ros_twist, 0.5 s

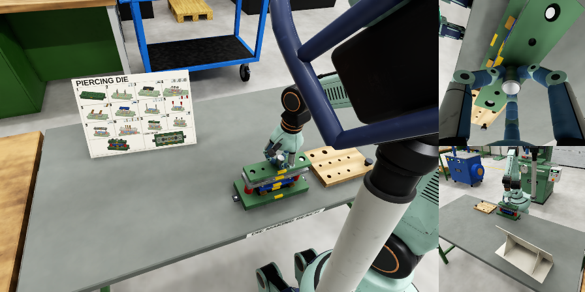R 293 87 154, 0 1 -100, 100 0 0, 19, tips 0 -18 145, 15 8 144, -15 9 145. Base. Camera -116 460 759, 64 -25 -73, -34 -94 3

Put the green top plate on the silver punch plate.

twist: {linear: {x: 0.001, y: 0.000, z: -0.038}, angular: {x: 0.00, y: 0.00, z: 0.00}}
gripper: {position: 0.004}
thumb: {thumb_x: 0.000, thumb_y: 0.000, thumb_z: 0.000}
index: {index_x: 0.000, index_y: 0.000, index_z: 0.000}
middle: {middle_x: 0.000, middle_y: 0.000, middle_z: 0.000}
cmd_vel: {linear: {x: 0.000, y: 0.000}, angular: {z: 0.000}}
